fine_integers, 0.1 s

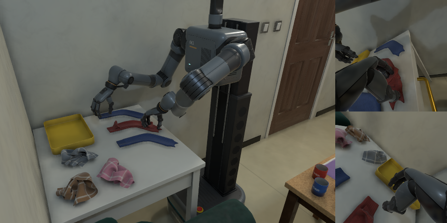R 567 -217 886, 1 0 -100, 99 15 1, 44, tips 17 16 124, 26 76 124, 6 77 124, -15 77 121. L 337 -109 799, 4 -5 -100, -50 87 -7, 49, tips 17 -14 124, 27 -80 125, 6 -80 125, -16 -80 121. Base. Camera 859 927 1477, -45 -77 -46, -86 51 0
56714,-21722,88635,20486,23755,59,4392,1689,1629,12383,2624,7646,12444,560,7695,12447,-1522,7654,12145,33657,-10884,79936,-8003,30074,-969,4942,1683,-1385,12383,2652,-7952,12457,560,-8003,12479,-1553,-7987,12104,0,0,0

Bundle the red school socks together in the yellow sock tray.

56722,-21723,88627,20486,23755,58,4382,1666,1567,12316,2613,7637,12444,560,7762,12430,-1539,7661,12144,33646,-10784,79582,-8014,30076,-957,4974,1710,-1359,12386,2626,-7970,12458,560,-8009,12477,-1524,-7966,12106,3,-1,-4
